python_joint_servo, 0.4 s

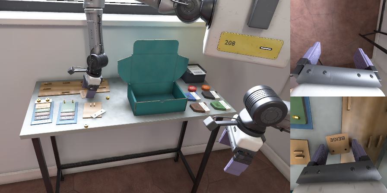R joints 16 104 -97 111 11 -25 125, 88 -648 823, 7 -30 -95, -76 -64 15, 70. L joints 54 13 -68 104 -121 99 -7, 443 -37 963, 2 -16 -99, -100 -9 0, 94. Torso joints 396. Base. Camera 900 -199 1395, -82 -16 -54, -25 97 8
right.servo_j([0.286, 1.812, -1.687, 1.935, 0.199, -0.442, 2.174])
right.gripper.move(0.070)
left.servo_j([0.950, 0.232, -1.179, 1.808, -2.116, 1.734, -0.118])
left.gripper.move(0.094)
torso.move(0.396)
base.move(0.000, 0.000, 0.000)

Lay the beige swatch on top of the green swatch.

right.servo_j([0.285, 1.809, -1.687, 1.932, 0.200, -0.449, 2.174])
right.gripper.move(0.045)
left.servo_j([0.950, 0.232, -1.179, 1.809, -2.116, 1.734, -0.117])
